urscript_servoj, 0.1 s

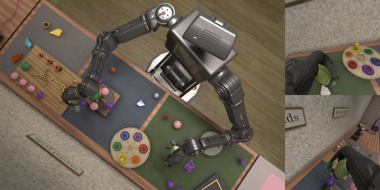R joints 72 23 -46 79 22 -98 93, 677 -201 300, 37 24 -90, 55 -83 0, 11, tips 15 28 124, 15 62 125, 6 45 63, -10 43 56, -22 42 51. L joints 8 57 -7 121 39 -71 69, 477 321 149, 20 -36 -91, -87 -49 0, 32, tips 15 -14 124, 15 -79 125, 6 -43 74, -10 -40 66, -22 -38 59. Torso joints 453. Base. Camera 436 70 1452, -6 -7 -100, -76 64 0
servoj([1.2509, 0.3952, -0.8047, 1.3780, 0.3792, -1.7040, 1.6258]) # right
rq_move(226) # right
set_thumb([0.015, 0.028, 0.124]) # right
set_index([0.015, 0.062, 0.125]) # right
set_middle([0.006, 0.045, 0.063]) # right
set_ring([-0.010, 0.043, 0.056]) # right
set_little([-0.022, 0.042, 0.051]) # right
servoj([0.1457, 0.9900, -0.1296, 2.1149, 0.6865, -1.2338, 1.2103]) # left
rq_move(171) # left
set_thumb([0.015, -0.014, 0.124]) # left
set_index([0.015, -0.079, 0.125]) # left
set_middle([0.006, -0.043, 0.074]) # left
set_ring([-0.010, -0.040, 0.066]) # left
set_little([-0.022, -0.038, 0.059]) # left
set_torso([0.453])
set_base([0.000, 0.000, 0.0000])

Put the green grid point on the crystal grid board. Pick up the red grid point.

servoj([1.2508, 0.3975, -0.8040, 1.3808, 0.3790, -1.7058, 1.6261]) # right
rq_move(255) # right
set_thumb([0.016, 0.043, 0.120]) # right
set_index([0.017, 0.049, 0.121]) # right
set_ring([-0.011, 0.043, 0.055]) # right
set_little([-0.021, 0.042, 0.051]) # right
servoj([0.1452, 0.9896, -0.1297, 2.1174, 0.6855, -1.2346, 1.2117]) # left
set_little([-0.021, -0.038, 0.059]) # left
set_base([-0.005, 0.024, 0.1049])
